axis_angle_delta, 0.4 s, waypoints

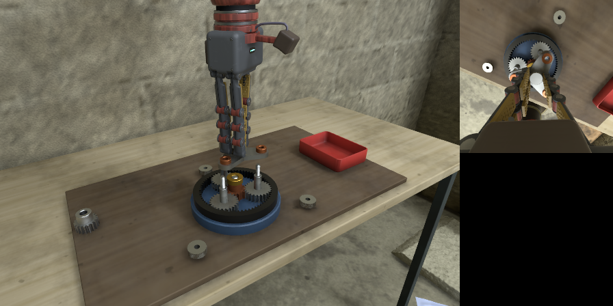R 563 -111 148, 1 0 -100, -2 -100 0, 24. Base. Camera 349 308 367, 43 -78 -46, -88 -47 -3

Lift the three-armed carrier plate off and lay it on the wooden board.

position: -2.3 -7.0 -0.6; rotation: 0.36 0.93 -0.10 0.2; gripper: 1.5
base: 0.0 0.0 0.0
